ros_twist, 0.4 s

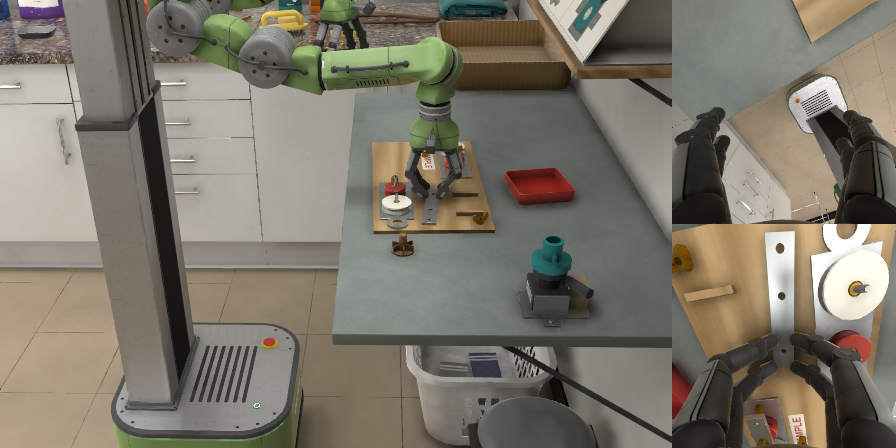R 554 -241 26, 1 0 -100, -99 12 -1, 11, tips 18 -13 145, 18 14 145, -18 14 145, -18 -15 146. L 362 145 167, 0 -2 -100, -52 -85 2, 126, tips 18 74 147, 18 -74 147, -18 -74 147, -18 74 147. Base. Camera 458 -1664 726, -6 88 -48, 100 5 -3

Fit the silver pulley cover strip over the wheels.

right_twist: {linear: {x: 0.039, y: 0.004, z: 0.000}, angular: {x: 0.01, y: 0.00, z: 0.29}}
right_gripper: {position: 0.000}
right_thumb: {thumb_x: 0.000, thumb_y: -0.002, thumb_z: 0.003}
right_index: {index_x: 0.000, index_y: 0.005, index_z: 0.002}
right_middle: {middle_x: 0.000, middle_y: 0.005, middle_z: 0.003}
right_ring: {ring_x: 0.000, ring_y: -0.005, ring_z: 0.003}
left_twist: {linear: {x: 0.000, y: 0.000, z: 0.000}, angular: {x: 0.00, y: 0.00, z: 0.00}}
left_gripper: {position: 0.126}
left_thumb: {thumb_x: 0.000, thumb_y: 0.000, thumb_z: 0.000}
left_index: {index_x: 0.000, index_y: 0.000, index_z: 0.000}
left_middle: {middle_x: 0.000, middle_y: 0.000, middle_z: 0.000}
left_ring: {ring_x: 0.000, ring_y: 0.000, ring_z: 0.000}
cmd_vel: {linear: {x: 0.000, y: 0.000}, angular: {z: 0.000}}
